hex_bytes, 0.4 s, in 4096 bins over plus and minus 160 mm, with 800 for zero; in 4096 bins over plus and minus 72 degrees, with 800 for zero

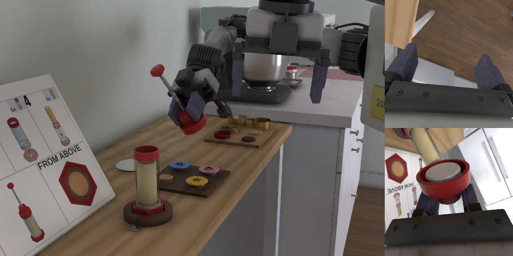R -18 243 957, -26 52 -81, 81 -34 -48, 36. L 114 126 634, -6 100 8, 99 7 -14, 94. Base. Camera 1312, 0 28 96, 100 1 0

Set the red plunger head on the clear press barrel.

4F27D6B167ED5BA627B81800800800800800800000800800800
